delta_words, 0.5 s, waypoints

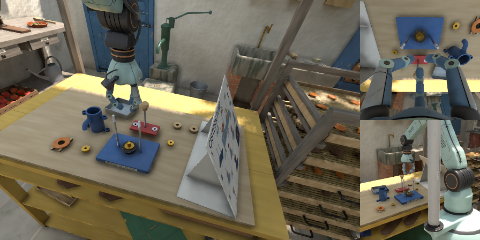R -131 321 446, 0 100 0, -74 0 67, 28, tips 0 -22 146, 19 11 146, -19 11 146. Base. Camera 547, 7 63 77, 99 -11 0

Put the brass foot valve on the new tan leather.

R left 4 down 27 near 22 tipaway 0 open 1t500500500i500500500m500500500 B500500500
